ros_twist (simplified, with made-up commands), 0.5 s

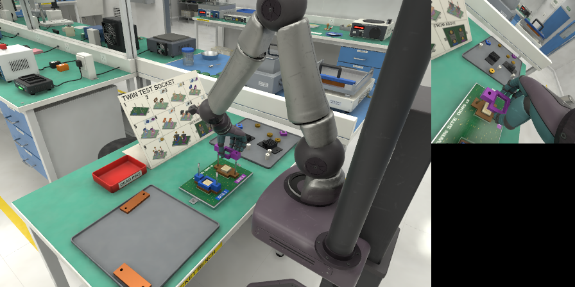R 398 -96 111, 2 -1 -100, 0 -100 1, 42, tips 14 19 124, 21 76 125, 4 76 126, -13 69 121, -28 72 109. Base. Camera -96 616 680, 52 -67 -53, -79 -62 1

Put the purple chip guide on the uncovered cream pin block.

twist: {linear: {x: 0.000, y: 0.000, z: -0.020}, angular: {x: 0.00, y: 0.00, z: 0.00}}
gripper: {position: 0.027}
thumb: {thumb_x: 0.000, thumb_y: 0.000, thumb_z: 0.000}
index: {index_x: 0.000, index_y: 0.000, index_z: 0.000}
middle: {middle_x: 0.000, middle_y: 0.000, middle_z: 0.000}
ring: {ring_x: 0.000, ring_y: 0.000, ring_z: 0.000}
little: {little_x: 0.000, little_y: 0.000, little_z: 0.000}
cmd_vel: {linear: {x: 0.000, y: 0.000}, angular: {z: 0.000}}
